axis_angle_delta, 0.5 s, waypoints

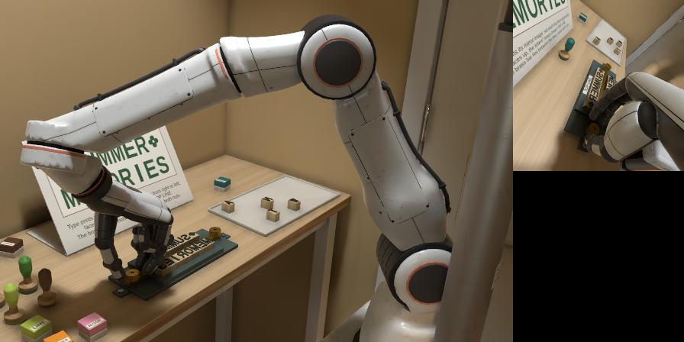R 487 238 43, -1 2 -100, -6 -100 -2, 28, tips 23 42 176, 34 91 178, 8 92 178, -14 60 82, -31 58 75. Base. Camera -210 731 571, 60 -71 -37, -75 -66 5

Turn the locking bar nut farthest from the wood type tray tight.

position: -0.2 -0.1 -0.6; rotation: -0.01 -0.02 1.00 62.0; gripper: 2.1; thumb: -0.2 0.4 0.0; index: 0.0 -0.3 0.0; middle: 0.1 -0.5 0.0; ring: 0.0 -0.3 1.2; little: 0.1 -0.2 1.0
base: 0.0 0.0 0.0
